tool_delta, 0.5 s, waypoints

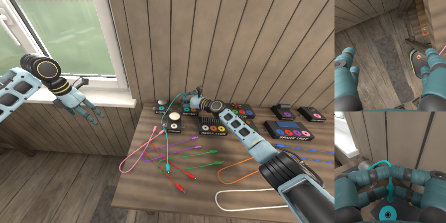R 94 429 591, -63 22 75, 77 0 64, 0, tips 19 -4 107, 19 5 107, -19 11 107, -19 -11 107. L -339 366 382, 7 98 16, 91 0 -42, 112, tips 19 66 131, 19 -66 131, -19 -66 131, -19 66 131. Base. Camera 528, 0 68 74, 100 0 0

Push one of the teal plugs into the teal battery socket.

R486498493t500514486i500479477m500479480r500521479 L500501500500500500500i500500500m500500500 B500499500
